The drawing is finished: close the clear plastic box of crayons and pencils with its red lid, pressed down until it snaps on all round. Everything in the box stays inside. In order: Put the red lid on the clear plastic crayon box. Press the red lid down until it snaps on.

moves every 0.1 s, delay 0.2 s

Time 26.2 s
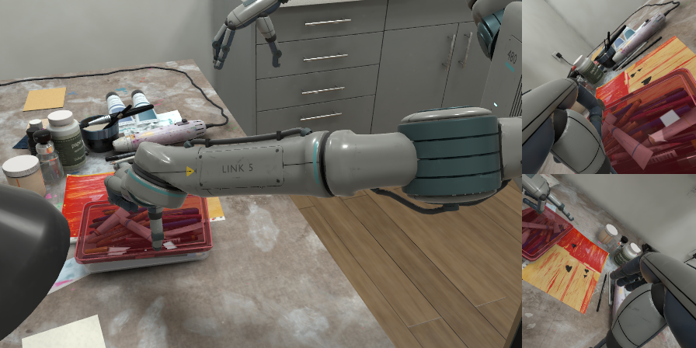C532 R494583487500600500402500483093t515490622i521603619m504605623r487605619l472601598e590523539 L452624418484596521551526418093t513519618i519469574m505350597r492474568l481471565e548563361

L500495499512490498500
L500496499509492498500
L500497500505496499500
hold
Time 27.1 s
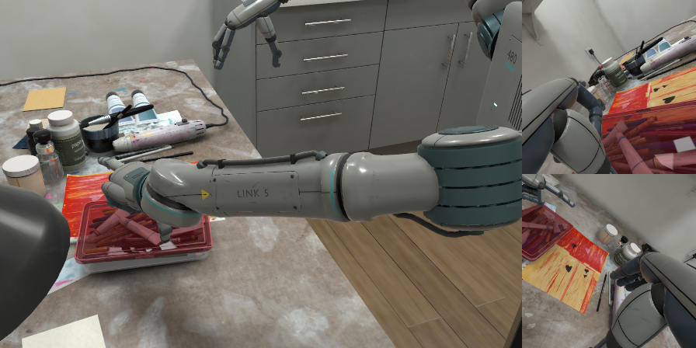C532 R494583487500600500402500483093t515490622i521603619m504605623r487605619l472601598e590523539 L452621419482591538566540436093t513519618i519469574m505350597r492474568l481471565e551564354

Lt557416474i507403519r492435550l488464537
Lt520406456i505409492r489396523l480427527
Lt488427461i502447478r489406494l481422502
Li500485489r499447480l485444482
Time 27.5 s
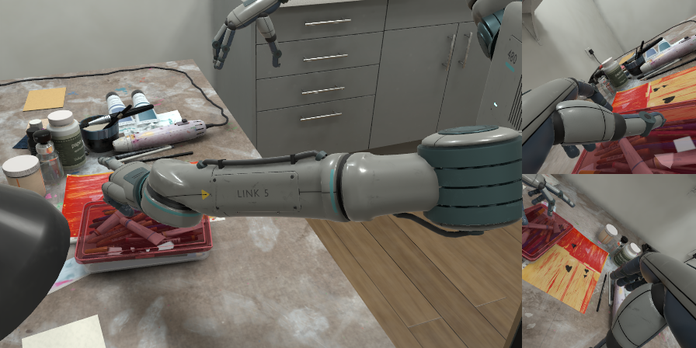C532 R494583487500600500402500483093t515490622i521603619m504605623r487605619l472601598e590523539 L452621419482591538566540436067t579455607i525395615m505350597r485439615l477453594e551564354

Lt486486493i499502502m500501501r502486491
Lt493505506i494523518m499515514r503505504l497494494
Lt491521512i492552525m499564526r503540518l501512509
Lt481534511i493574518m500595508r506582505l511553517
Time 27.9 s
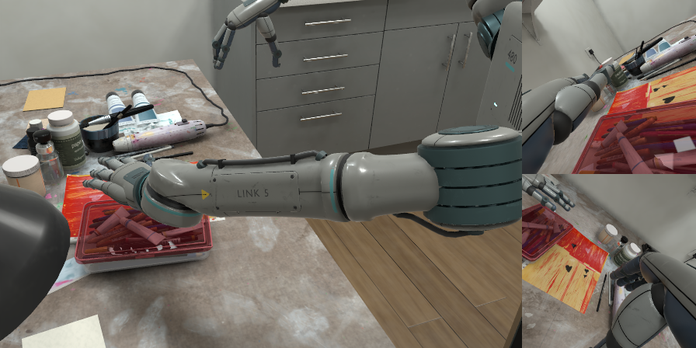C532 R494583487500600500402500483093t515490622i521603619m504605623r487605619l472601598e590523539 L452621419482591538566540436023t560400578i524370603m505353600r482367602l457383584e551564354

Lt470543500i498563505m502590480r508590477l519573500
Lt473536492i500537497r507561466l519566479
Lt482522493m502519480l519534471
Lt490511495i500504499m501506492r501506490l508509484
